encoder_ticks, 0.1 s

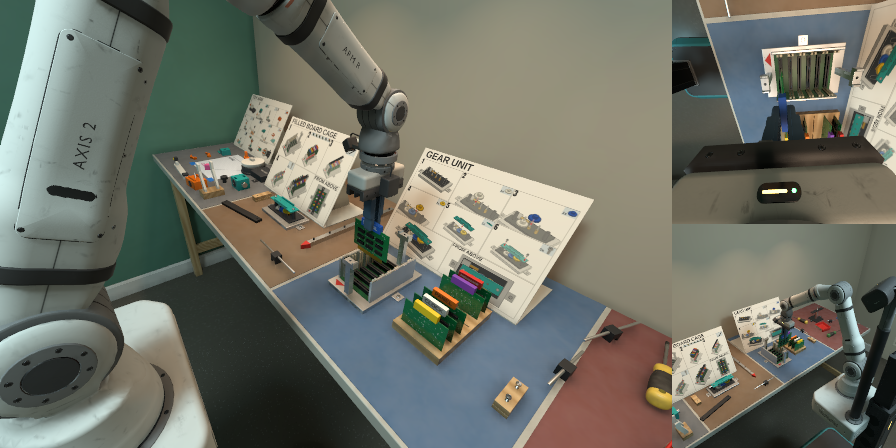R joints -7 21 105 0 53 93, 558 62 200, 1 -1 -100, 100 8 1, 9. Torso joints 484. Base. Camera 171 -338 517, 51 70 -51, 82 -58 3
1966,2290,3244,2043,2652,3107,9,484,0,0,2048

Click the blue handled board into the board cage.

1943,2307,3279,2049,2603,3122,0,484,0,0,2048
